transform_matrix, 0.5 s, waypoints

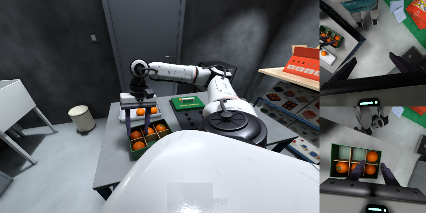R 333 -328 114, 0 23 -97, 66 73 17, 64. L 438 48 440, 0 0 -100, 0 100 0, 128. Base. Head -64 35. Camera 108 -79 474, 35 -73 -58, -90 -43 0
right matrix: -0.748 0.664 -0.004 0.333 0.645 0.728 0.231 -0.328 0.156 0.171 -0.973 0.114; gripper: 0.064
left matrix: -1.000 0.000 0.001 0.438 0.000 1.000 -0.001 0.048 -0.001 -0.001 -1.000 0.440; gripper: 0.128
base: 0.000 0.000 0.000
head: -1.122 0.619

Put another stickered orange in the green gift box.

right matrix: -0.743 0.669 -0.005 0.437 0.668 0.743 0.043 -0.490 0.033 0.029 -0.999 0.109
left matrix: -1.000 0.000 0.001 0.438 0.000 1.000 0.000 0.047 -0.001 0.000 -1.000 0.440
